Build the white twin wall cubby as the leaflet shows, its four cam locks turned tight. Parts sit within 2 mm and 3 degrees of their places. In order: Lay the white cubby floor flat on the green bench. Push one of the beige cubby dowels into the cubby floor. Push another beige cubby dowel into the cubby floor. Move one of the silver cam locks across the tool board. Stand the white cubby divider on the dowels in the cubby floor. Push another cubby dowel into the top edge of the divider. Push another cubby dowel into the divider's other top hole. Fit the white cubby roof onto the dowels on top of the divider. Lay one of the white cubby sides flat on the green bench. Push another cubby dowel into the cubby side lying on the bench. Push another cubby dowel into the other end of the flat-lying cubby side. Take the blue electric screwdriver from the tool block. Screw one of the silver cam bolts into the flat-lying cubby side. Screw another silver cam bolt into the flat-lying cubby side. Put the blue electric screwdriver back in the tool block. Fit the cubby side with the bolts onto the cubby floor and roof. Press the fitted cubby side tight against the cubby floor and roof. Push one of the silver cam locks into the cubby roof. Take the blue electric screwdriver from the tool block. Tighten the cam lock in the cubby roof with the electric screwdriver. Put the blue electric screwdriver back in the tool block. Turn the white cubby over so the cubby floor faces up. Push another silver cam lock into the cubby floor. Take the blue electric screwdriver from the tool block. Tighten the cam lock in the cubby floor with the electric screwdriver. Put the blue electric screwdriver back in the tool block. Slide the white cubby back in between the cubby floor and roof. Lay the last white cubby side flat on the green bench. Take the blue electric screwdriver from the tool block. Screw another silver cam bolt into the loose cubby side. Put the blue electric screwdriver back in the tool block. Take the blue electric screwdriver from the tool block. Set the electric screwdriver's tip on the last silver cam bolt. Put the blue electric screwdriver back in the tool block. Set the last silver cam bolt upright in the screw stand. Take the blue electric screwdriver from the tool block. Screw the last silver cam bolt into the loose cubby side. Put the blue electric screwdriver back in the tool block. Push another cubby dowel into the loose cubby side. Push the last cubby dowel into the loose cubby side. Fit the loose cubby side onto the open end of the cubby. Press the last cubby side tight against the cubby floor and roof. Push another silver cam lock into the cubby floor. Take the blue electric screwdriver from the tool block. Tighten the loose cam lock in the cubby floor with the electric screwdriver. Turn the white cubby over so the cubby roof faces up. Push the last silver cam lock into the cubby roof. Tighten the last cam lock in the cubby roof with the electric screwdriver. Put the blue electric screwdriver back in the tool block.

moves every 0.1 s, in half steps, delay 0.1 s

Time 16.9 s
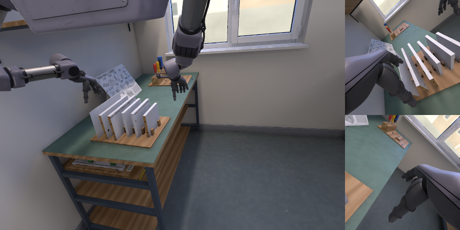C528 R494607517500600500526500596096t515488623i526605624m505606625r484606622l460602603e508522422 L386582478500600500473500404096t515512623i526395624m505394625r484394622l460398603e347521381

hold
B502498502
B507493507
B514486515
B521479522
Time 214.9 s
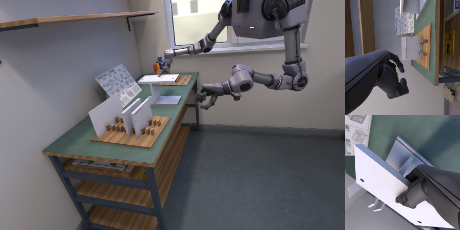C528 R461607609472500404490600503014t514526625i521555625m505555623r489554620l471552609e559561647 L518597448429557459561521424006t516469608i522438610m505457574r489460566l473462559e640588475

Rt500501499m500502500r500502500l499502500
Rt500500499i500504500m500504500r500504500l499504500
Rt501499499i501508500m500507501r499508501l498508500
Rt501498499i501511500m500511501r499511501l497512500
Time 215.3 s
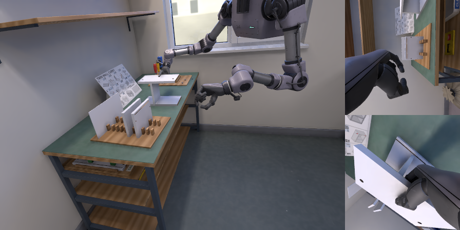C528 R461607609472500404491600503020t514524624i522559625m505559623r488558620l470557609e559561646 L518597448429557459561521424006t516469608i522438610m505457574r489460566l473462559e640588475

Rt501495500i501513501m500513502r499514501l497516500
Rt500495500m500510501r499511501
Rt500497500l498508500
Rt500500501i500502500m500503500
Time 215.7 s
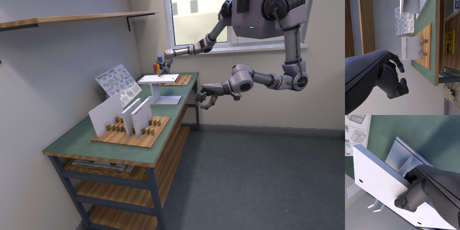C528 R462608609472501404491600503038t515519624i523572626m505572625r487572621l467572609e559561646 L518597448429557459561521424006t516469608i522438610m505457574r489460566l473462559e640587475

Rt500501500r500501500
hold
Rt500501500
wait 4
R501502498
hold
hold
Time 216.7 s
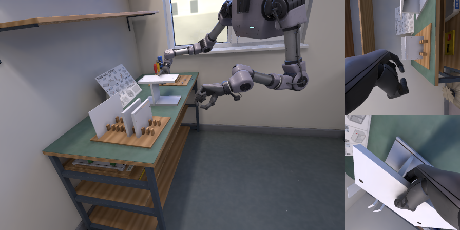C528 R462608609472501404491600503038t515520624i523573626m505573625r487573621l466574609e559562646 L518597448429557459561521424006t516469608i522438610m505457574r489460566l473462559e640587475

hold
R509500525
R516500550
R518498561
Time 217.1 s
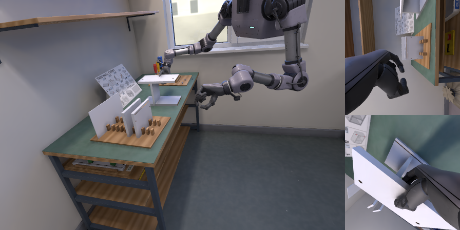C528 R463608614472501404491600503038t515520624i523573626m505573625r487573621l466574609e560559649 L518597448429557459561521424006t516469608i522438610m505457574r489460566l473462559e640587475

R517498559
R515500554
R514500549
R510500532
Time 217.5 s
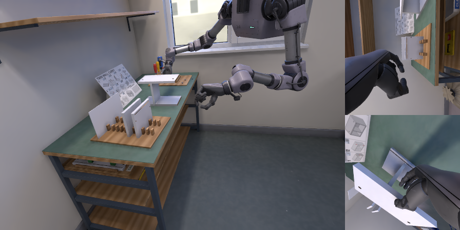C528 R467608626472501404491600503038t515520624i523573626m505573625r487573621l466574609e560554654 L518597448429557459561521424006t516469608i522438610m505457574r489460566l473462559e640587475

R506500518
hold
hold
hold
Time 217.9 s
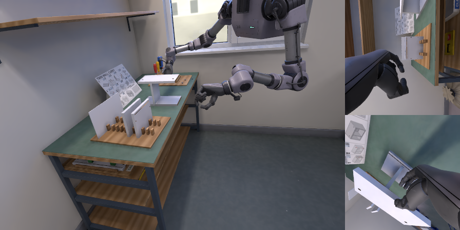C528 R467608628472501404491600503038t515520624i523573626m505573625r487573621l466574609e560553654 L518597448429557459561521424006t516469608i522438610m505457574r489460566l473462559e640587475

hold
R500500500
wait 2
R509466530t500501500i500499500r500498500l500498500
R518432557t500507499i500495499m500499500
R518418561501496503500t500502500i500498500r500499500
R515424543502494505500t500504499i500497499r500499500
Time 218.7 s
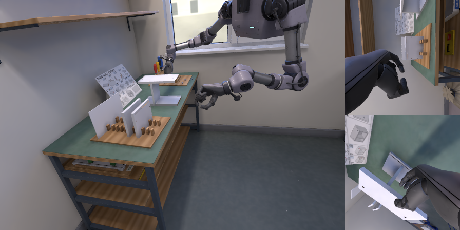C528 R470599636472501404491599504033t515524624i523570625m505573625r487571621l467572609e562543663 L518597448429557459561521424006t516469608i522438610m505457574r489460566l473462559e640587475

R511436511502490510500t500498500i500501500m500498500
R506446485503484514500i500501500
R499452461505478519500
R496458442506476522500
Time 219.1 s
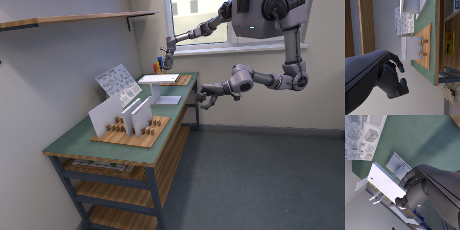C528 R472585637481501402482598505032t515523624i523570625m505571625r487571621l467572609e563532668 L518597448429557459561521424006t516469608i522438610m505457574r489460566l473462559e640587475

R494464430505474524500
R495466424505474526500
R493464422506474526500
R492464419506474526500
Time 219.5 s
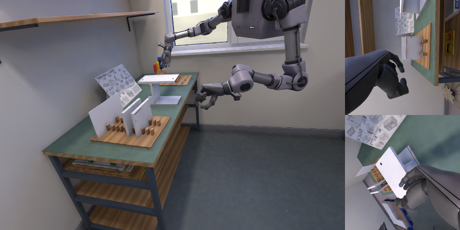C528 R471577621500504400463593504033t515523624i523571625m505571625r487571621l467572609e562533667 L518597448429557459561521424006t516469608i522438610m505457574r489460566l473462559e640588476

R492464421507472525500
R493464422507474525500
R493464422506474526500
R494464420506474526500
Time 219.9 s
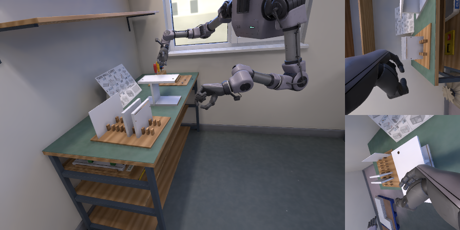C528 R471570604518511402446584499033t515523624i523571625m505571625r487571621l467572609e558541662 L518597448429557459561521424006t516469608i522438610m505457574r489460566l473462559e640588476

R492464419507472525500
R492464419507472525500
R494464420505474526500
R496466420505474526500
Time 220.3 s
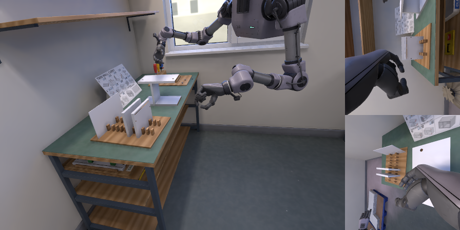C528 R470562587535521409432573491033t515523624i523571625m505571625r487571621l467572609e550552650 L518597448429557459561521424006t516469608i522438610m505457574r489460566l473462559e640588476

R496474420505476524500
R499486424505478519500
R507504430504482517500
R512524434503486514500
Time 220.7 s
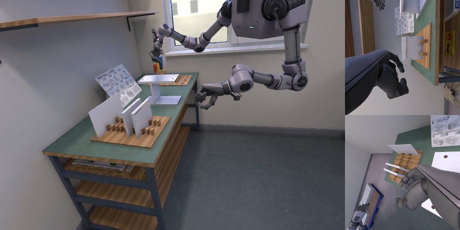C528 R470558571546531417423561480033t515523624i523571625m505571625r487571621l467572609e543561633 L518597448429557459562521424006t516469608i522438610m505457574r489460566l473462559e640588476

R518550440503490508500
R523572445
R528586447499498502500
R529586451499500502500
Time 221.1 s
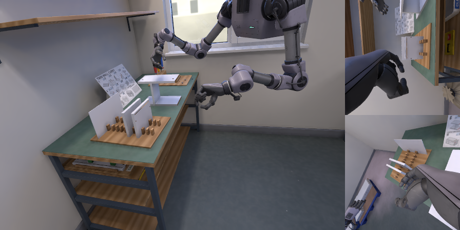C528 R475570559549535420421557477033t515523624i523571625m505571625r487571621l467572609e547572621 L518597448429557459561521424006t516469608i522438610m505457574r489460566l473462559e640588476

R519556471
R506520490
hold
hold
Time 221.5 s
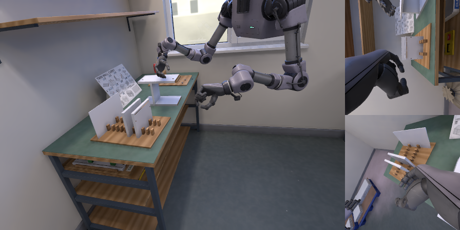C528 R478580553549535420421557477033t515523624i523571625m505571625r487571621l467572609e551576616 L518597448429557459561521424006t516469608i522438610m505457574r489460566l473462559e640587475

B500501501
B502508508
B505522522
B507538537
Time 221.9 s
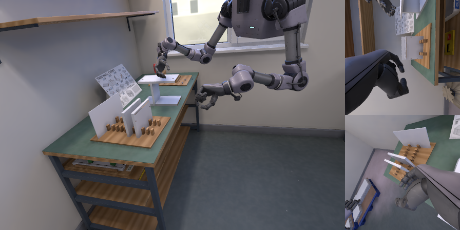C528 R478580550550535421421557476033t515523624i523571625m505571625r487571621l467572609e549576610 L519597446430557458563522425006t516469608i522438610m505457574r489460566l473462559e642588472

B508549548
B509555553
B509555553
B509550549
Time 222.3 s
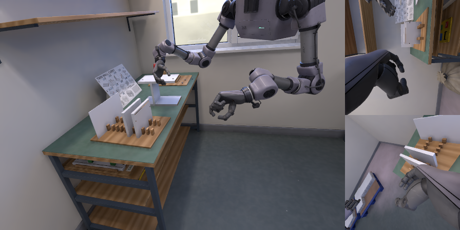C528 R481580508561535429426557464033t515523624i523571625m505571625r487571621l467572609e543576577 L537597410436557448573521435006t516469608i522438610m505457574r489460566l473462559e655587454

B507541541
B505527527
B502511512
hold
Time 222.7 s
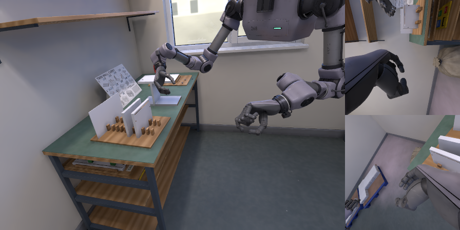C528 R488580477568535436430557456033t515523624i523571625m505571625r487571621l467572609e541576557 L553597386442557442579521443006t516469608i522438610m505457574r489460566l473462559e664587445

hold
hold
hold
hold
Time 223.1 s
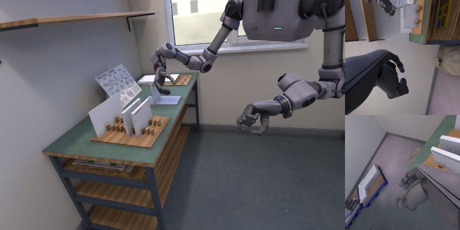C528 R487580479568535436430557457033t515523624i523571625m505571625r487571621l467572609e541576559 L553597388442557442579521443006t516469608i522438610m505457574r489460566l473462559e663587446

hold
hold
R482506508512504507500
R461512516525510517500
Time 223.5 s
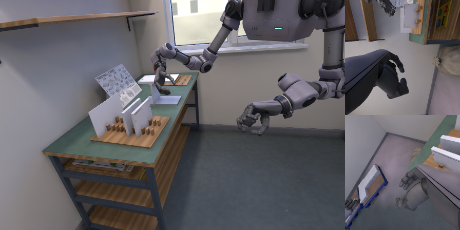C528 R487580479568536436429557457033t515523624i523571625m505571625r487571621l467572609e541576558 L553597388442557442579521443006t516469608i522438610m505457574r489460566l473462559e663587446

R451514519530512521500
R454516518530510521500
R456518518530510521500
R454516518530512521500
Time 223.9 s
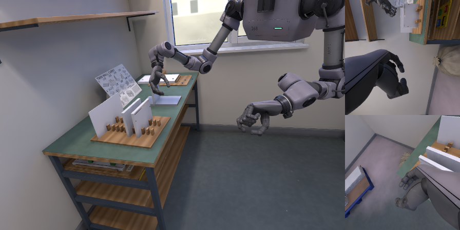C528 R476584483556559441418552475033t515523624i523571625m505571625r487571621l467572609e539575549 L553597388442557442579521443006t516469608i522438610m505457574r489460566l473462559e663587446

R455516516531512519500
R455518516533512520500
R455518516532510522500
R456518517532510522500
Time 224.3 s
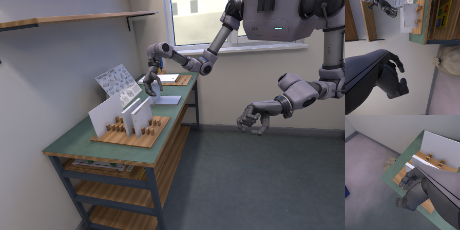C528 R466588487541578452410543494033t515523624i523571625m505571625r487571621l467572609e538575539 L553597388442557442579521443006t516469608i522438610m505457574r489460566l473462559e663588446

R455518516532512522500
R455520516530512521500
R455520516530512521500
R455520516530512521500
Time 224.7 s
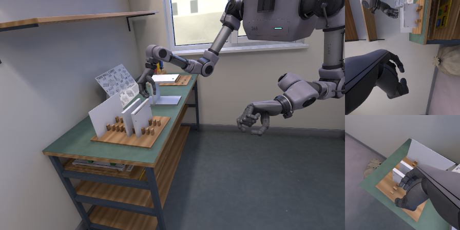C528 R455593491524592469405528509033t515523624i523571625m505571625r487571621l467572609e538574529 L553597388442557442579521443006t516469608i522438610m505457574r489460566l473462559e663587446

R455520514532510522500
R455520514532510522500
R458518513529510519500
R463516511524510516500
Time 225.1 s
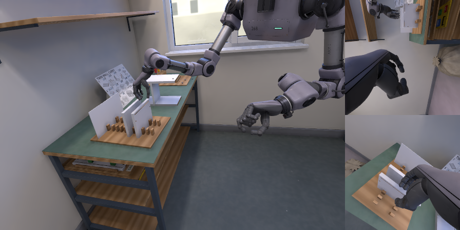C528 R445597495508599489403511521033t515523624i523571625m505571625r487571621l467572609e538571522 L553597388442557442579521443006t516469608i522438610m505457574r489460566l473462559e663588446

R475512507516506513500
R487508505511504509500
R494504504
hold
